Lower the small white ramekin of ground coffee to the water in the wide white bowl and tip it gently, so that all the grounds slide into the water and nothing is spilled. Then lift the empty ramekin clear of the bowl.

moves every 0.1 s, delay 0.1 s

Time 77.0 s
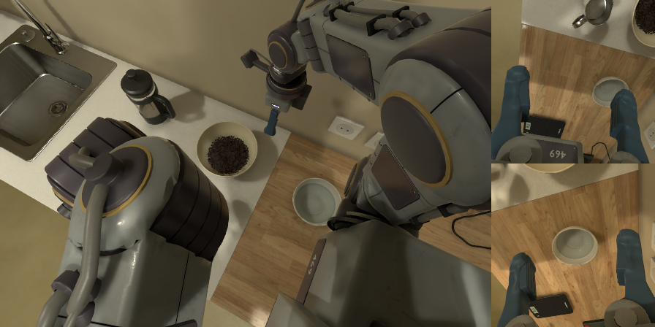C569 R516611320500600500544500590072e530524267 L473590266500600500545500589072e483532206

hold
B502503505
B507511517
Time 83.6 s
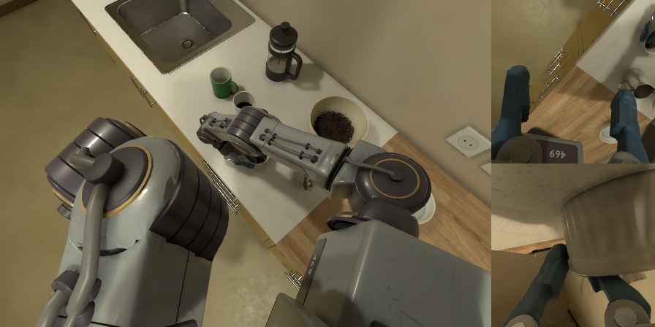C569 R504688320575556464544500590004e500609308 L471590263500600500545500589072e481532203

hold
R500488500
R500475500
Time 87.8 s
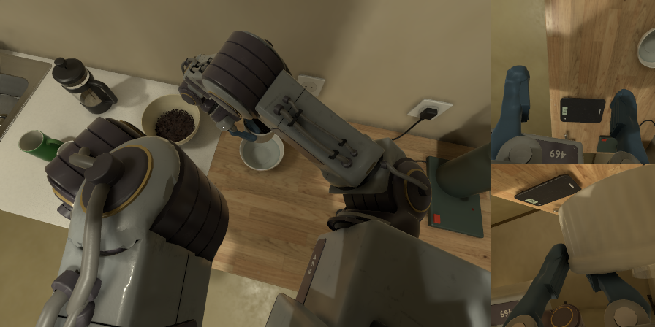C569 R508637322575556464543500590004e500560303 L475590265500600500544500590072e485532205

R498498502500507500500
R496499505500512500500
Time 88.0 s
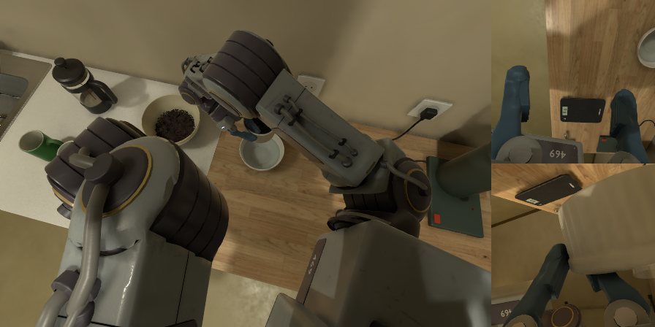C569 R507637322574556462546500589004e501560304 L475590265500600500544500590072e485532205

R494502508500516500500
R491510512500519500500
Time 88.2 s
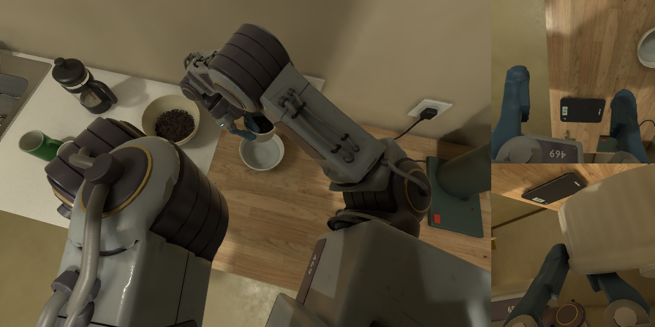C569 R507637323571556457552500585004e503561308 L475590265500600500544500590072e485532205

R490518515500521500500
R489531517500520500500
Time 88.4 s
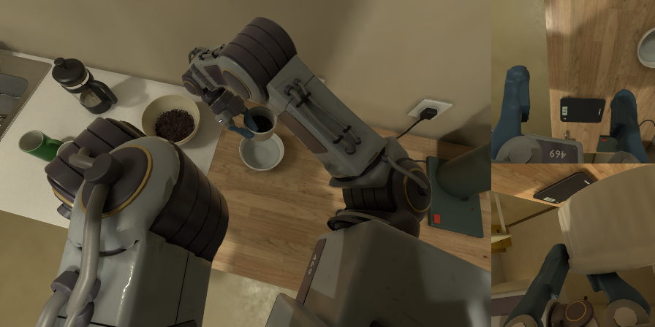C569 R505639325566555449561500579004e506564314 L475590265500600500544500590072e485532205

R490542518501518500500
R492547514501513500500
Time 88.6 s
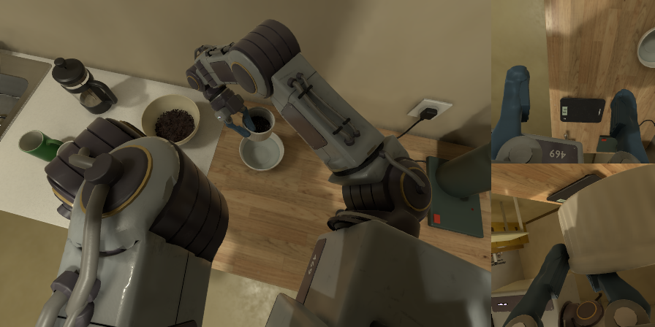C569 R503645328560555443569500572004e508572319 L475590265500600500544500590072e485532205

R495546510501509501500
R497540506
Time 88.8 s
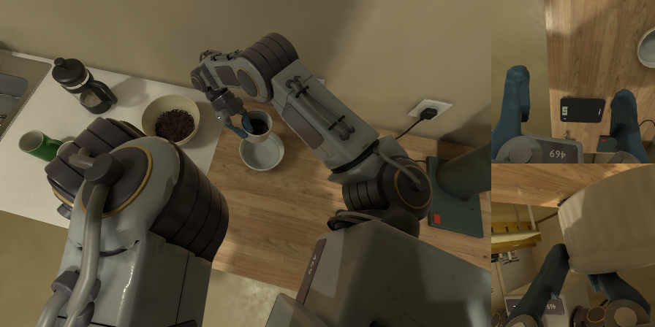C569 R502652330557555439573500568004e509580322 L475590265500600500544500590072e485532205

R499532503
R500521501
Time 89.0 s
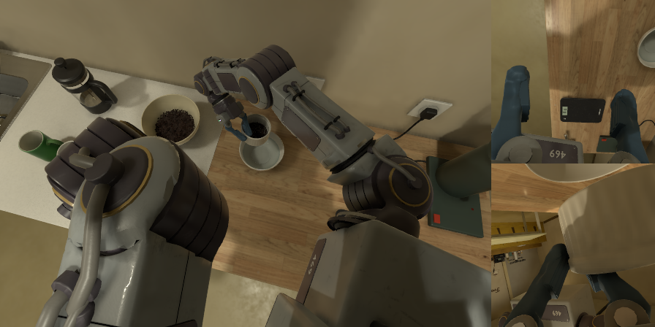C569 R502658330555556438574500567004e510585322 L475590265500600500544500590072e485532205

R500512500
hold
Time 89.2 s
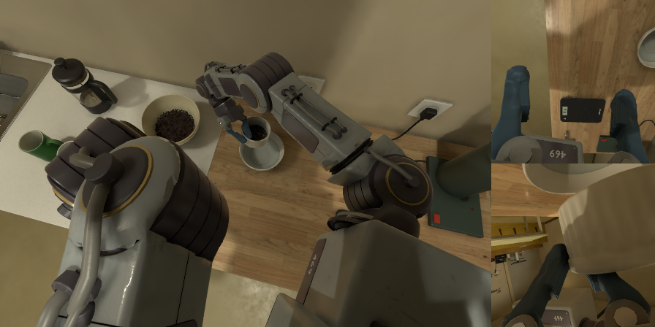C569 R502660330555556438574500567004e510588322 L475590265500600500544500590072e485532205

hold
hold
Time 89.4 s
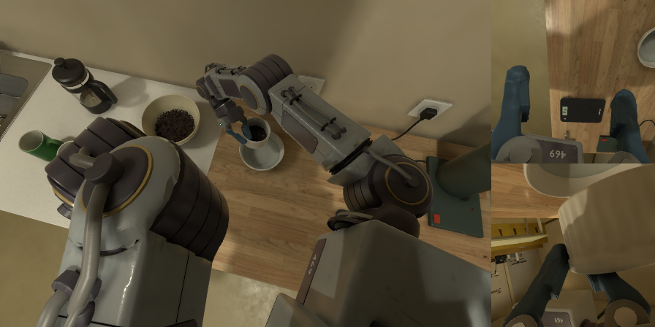C569 R502661330555556438574500567004e510588322 L475590265500600500544500590072e485532205

hold
R503505495500500501500
R507511489501500504500
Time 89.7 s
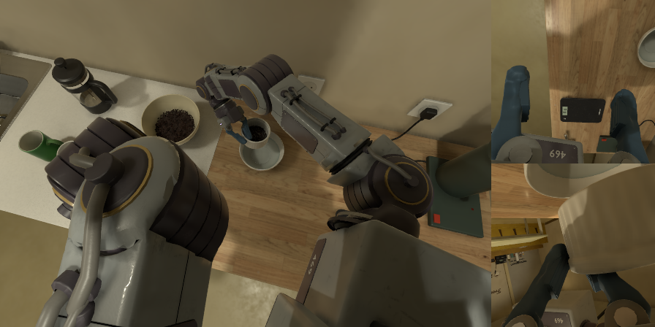C569 R502661330555556438574501567004e510588322 L475590265500600500544500590072e485532205

R509515485501500510500
R509516484502500516500
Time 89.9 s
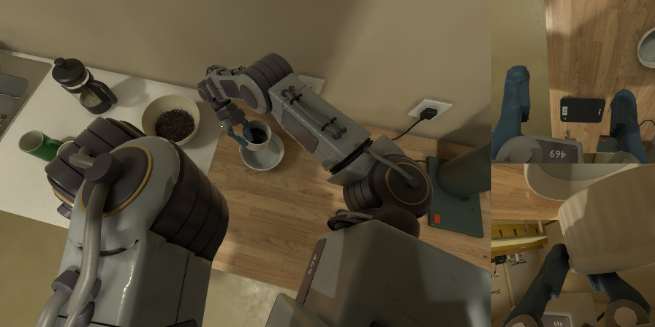C569 R503664328553558439574503567004e510586322 L475590265500600500544500590072e485532205

R506513488502500521500
R503508492502500524500
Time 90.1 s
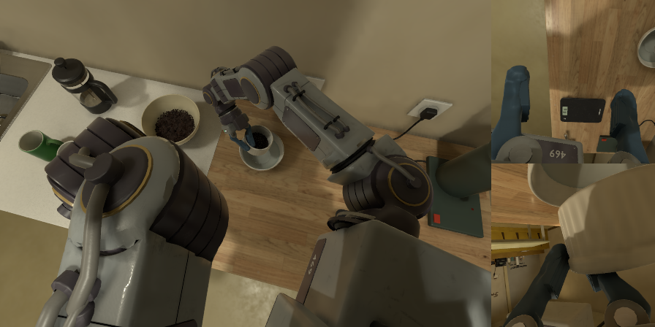C569 R505666325547564439573510567004e511582323 L475590265500600500544500590072e485532205

R501503496503500526500
R500500498503500526500
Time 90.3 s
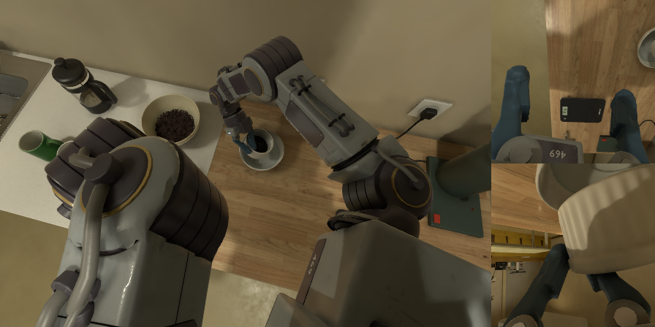C569 R505667324537571440571520567004e513577324 L475590265500600500544500590072e485532205

R501497499503501526500
R502494499502500526500
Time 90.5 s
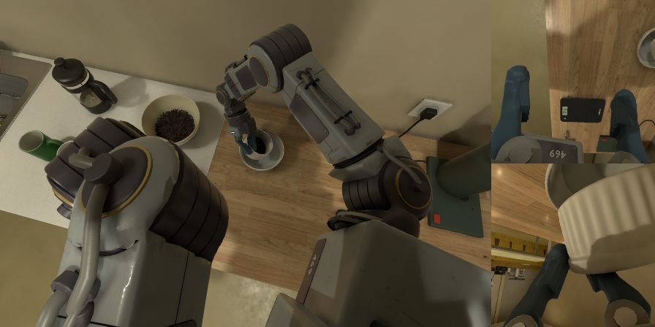C569 R505667324527576441568528568004e516573325 L475590265500600500544500590072e485532205

R502493500502500526500
R503493500502500526500
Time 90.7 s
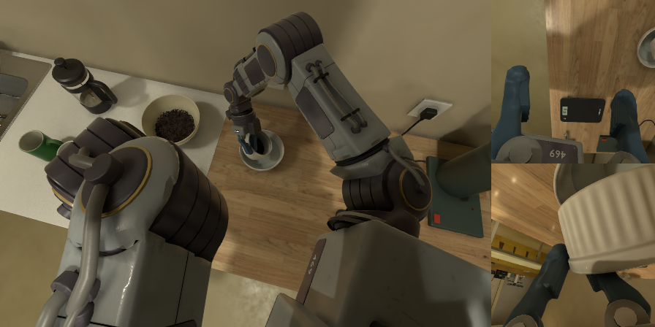C569 R505666324515580442563537568004e519569326 L475590265500600500544500590072e485532205

R504494500502500526500
R505494500502500526500
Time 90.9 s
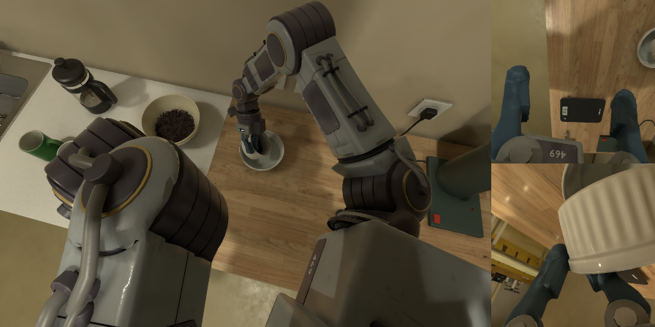C569 R506665324504582443557545568004e523566327 L475590265500600500544500590072e485532205

R506496500503500526500
R506497500503501526500
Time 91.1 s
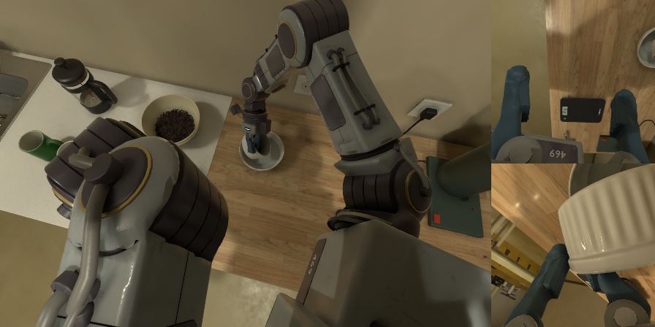C569 R507665324492582444550552569004e527564329 L475590265500600500544500590072e485532205

R506499499503501526500
R507500499502500526500
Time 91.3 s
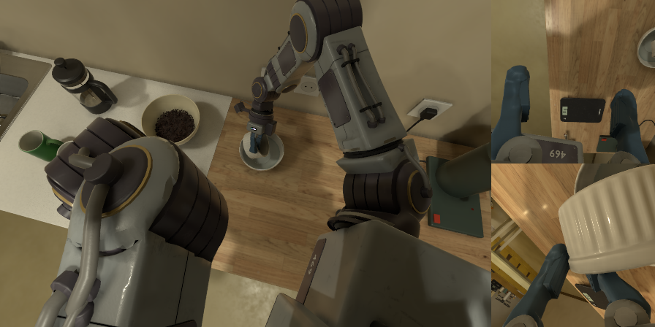C569 R508665324480581445542558570004e532564330 L475590265500600500544500590072e485532205

R508501499502500526500
R509502500502500526500
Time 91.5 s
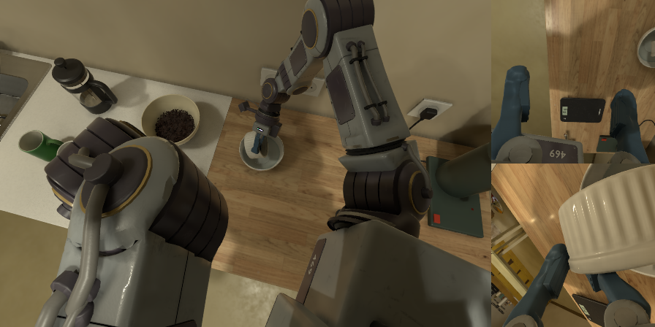C569 R509665324469578446534562571004e537565332 L475590265500600500544500590072e485532205

R509503500502501525500
R509504500503500524500
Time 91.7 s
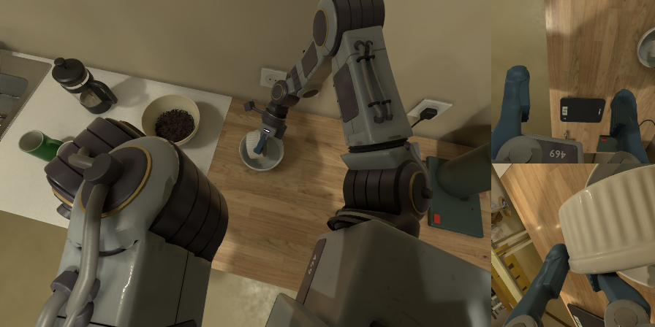C569 R510665324458573447525566571004e542567334 L475590265500600500544500590072e485532205

R509504499503500522500
R508503499502500520500
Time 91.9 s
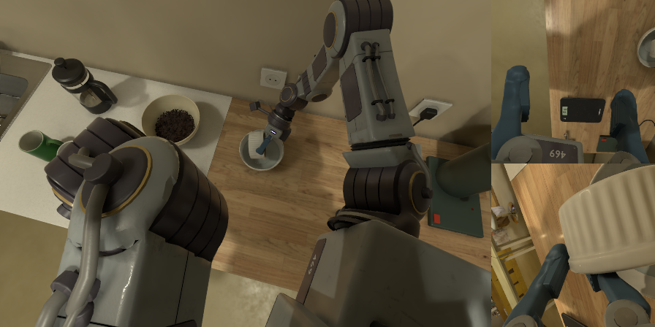C569 R512666324449568448516567572004e547570336 L475590265500600500544500590072e485532205

R507502499502500518500
R507501500501500517500
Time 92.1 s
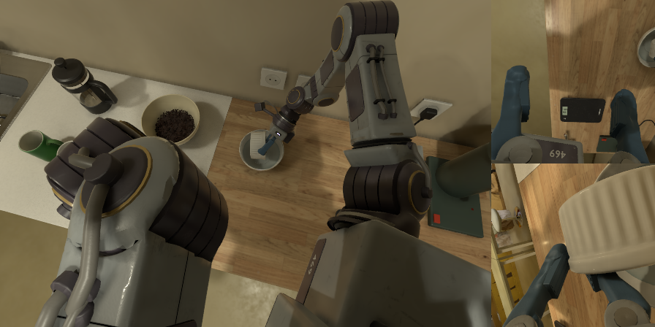C569 R513666323443563448509568573004e551574337 L475590265500600500544500590072e485532205

R506500500501500515500
R506500500501501514500
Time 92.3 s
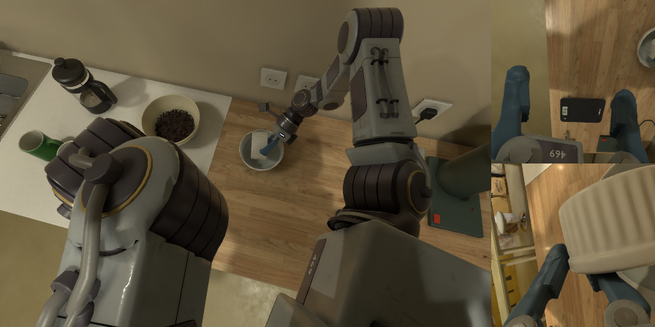C569 R514666323437558448503568573004e555576337 L475590265500600500544500590072e485532205

R505500500501501514500
R505500499502500514500
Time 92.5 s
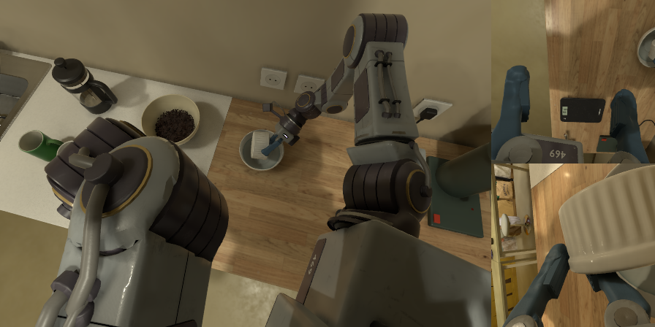C569 R514666323433554449499568573004e558579337 L475590265500600500544500590072e485532205

R505500499502500513500
R505500499501500513500
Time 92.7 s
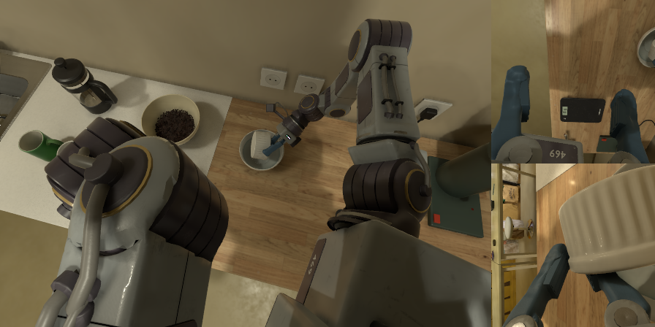C569 R515666323429549449493567574004e562582337 L475590265500600500544500590072e485532205

R505500500501500513500
R505500500501500513500
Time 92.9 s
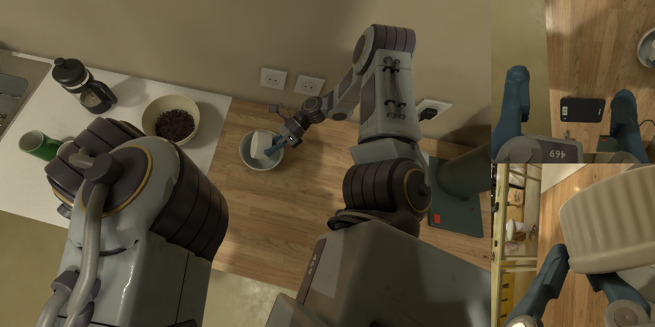C569 R516667323426544449489566574004e565585336 L475590265500600500544500590072e485532205

R505500500502500512500
R506500500502501512500
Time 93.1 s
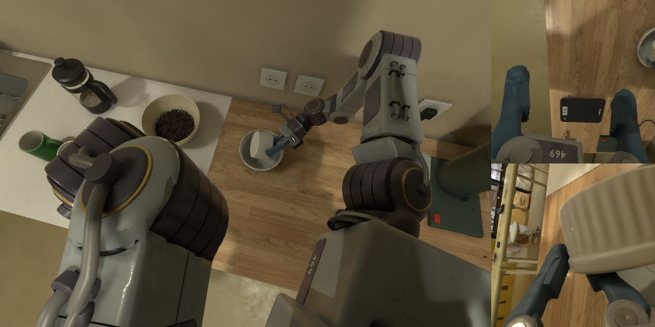C569 R517667323423539449484565574004e569588336 L475590265500600500544500590072e485532205

R506500501502501512500
R506499501501500512500
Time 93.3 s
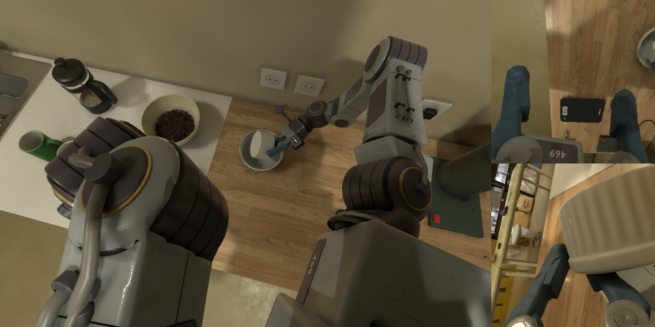C569 R518667323421535450481563575004e574590334 L475590265500600500544500590072e485532205

R505499501501500512500
R505499501501500512500
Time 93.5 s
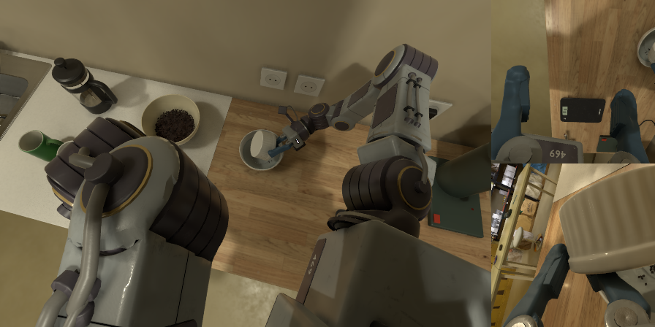C569 R518667323419530450476561575004e581593331 L475590265500600500544500590072e485532205

R504498501501500512500
R503499500501500512500
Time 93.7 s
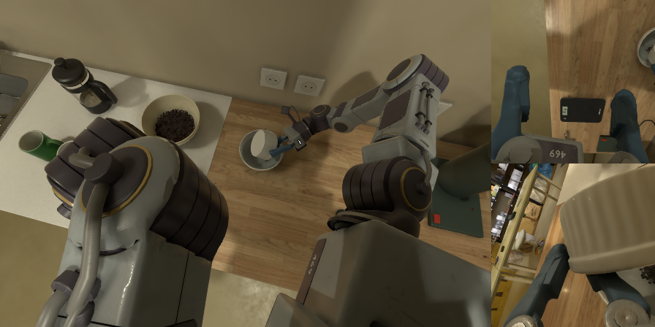C569 R519666323417525450473559576004e586596328 L475590265500600500544500590072e485532205

R503499499501500512500
R504499499501500511500
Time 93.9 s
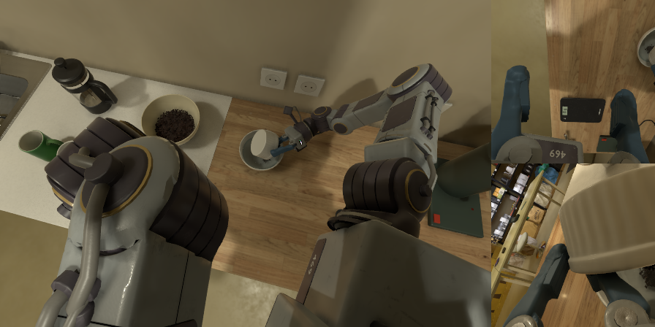C569 R520666323415520450469557576004e588600325 L475590265500600500544500590072e485532205

R504499499501500511500
R504499500501500511500
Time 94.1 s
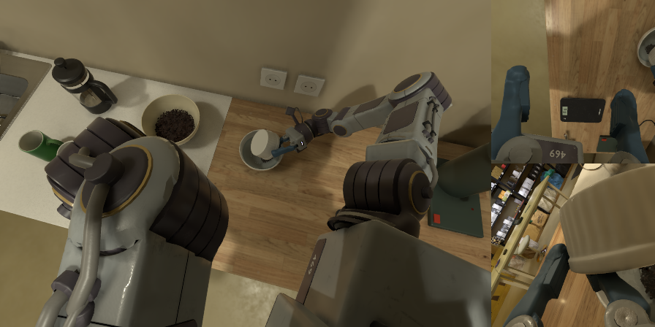C569 R520666323414515451466555576004e589602324 L475590265500600500544500590072e485532205

R503499500501500512500
R503499500502500513500
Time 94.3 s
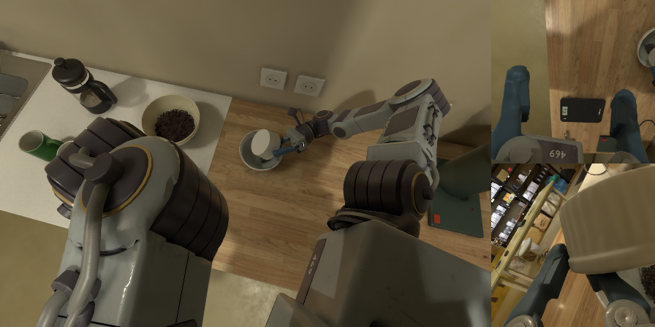C569 R521666323414510451462552577004e590605322 L475590265500600500544500590072e485532205

R503499499502500513500
R503499499502500514500
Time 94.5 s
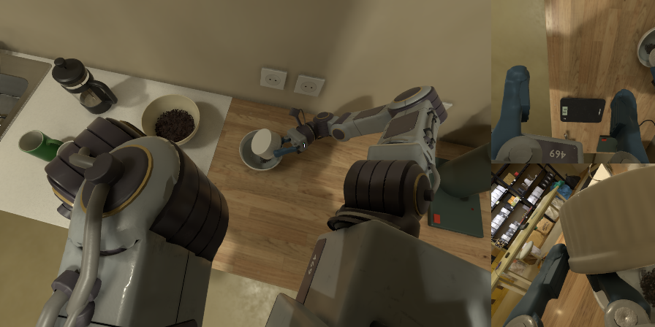C569 R522666323413504451459549577004e591608320 L475590265500600500544500590072e485532205

R504498499501500514500
R504497499501500515500
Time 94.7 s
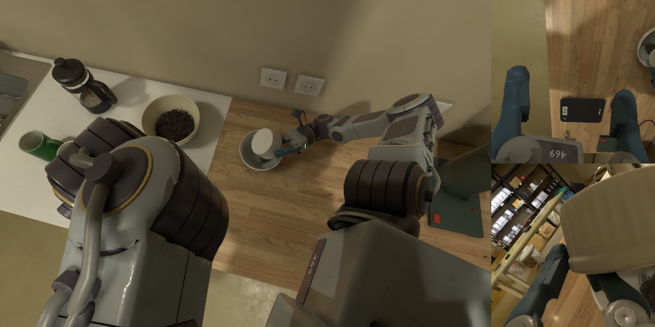C569 R522666323413498451455545577004e591612318 L475590265500600500544500590072e485532205

R504496499501500516500
R503495500501500516500
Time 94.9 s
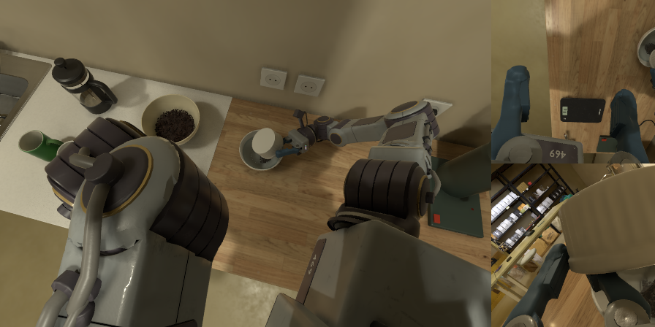C569 R523665323413491451452540578004e591615316 L475590265500600500544500590072e485532205

R503495500501500515500
R502495500501500513500
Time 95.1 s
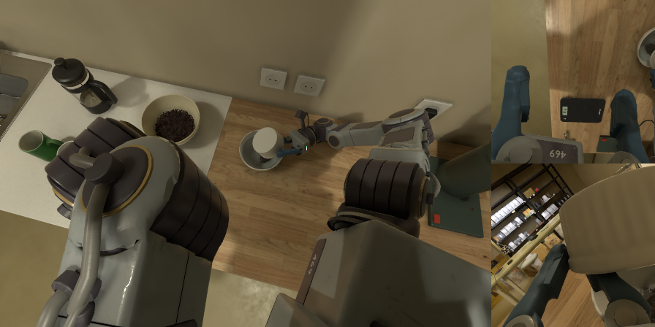C569 R523664323415484451448536578004e591619314 L475590265500600500544500590072e485532205

R501497500501500509500
hold
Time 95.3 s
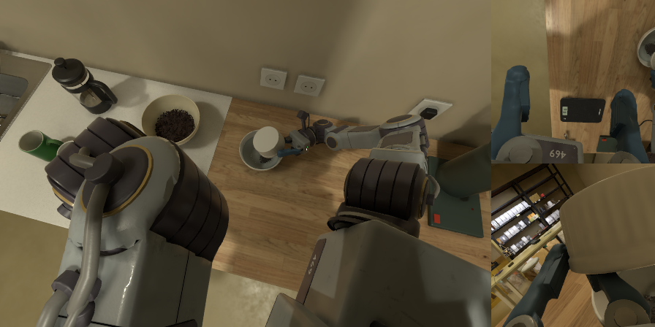C569 R524664322416479450446532578004e590621313 L475590265500600500544500590072e485532205

R500499500
hold
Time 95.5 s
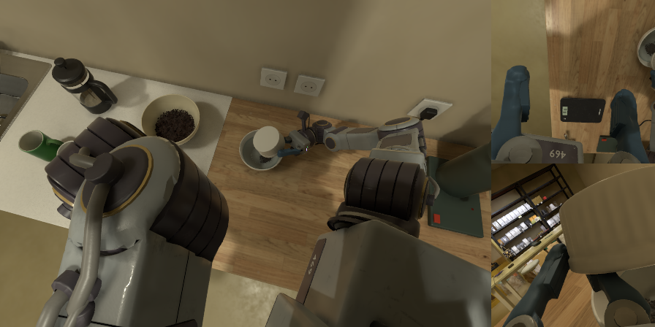C569 R524664323416478450446531578004e590622312 L475590265500600500544500590072e485532205

hold
hold
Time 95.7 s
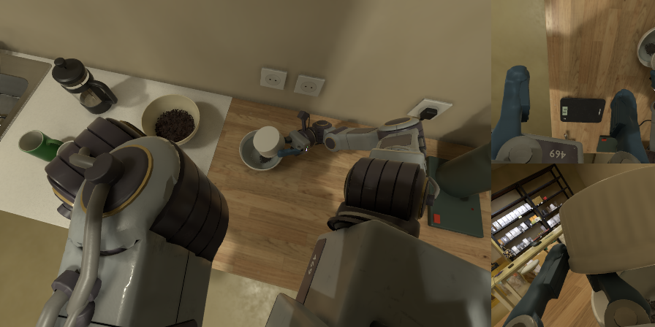C569 R524664322416478450446531578004e590622312 L475590265500600500544500590072e485532205

R500494500498501497500
R500487500495502493500
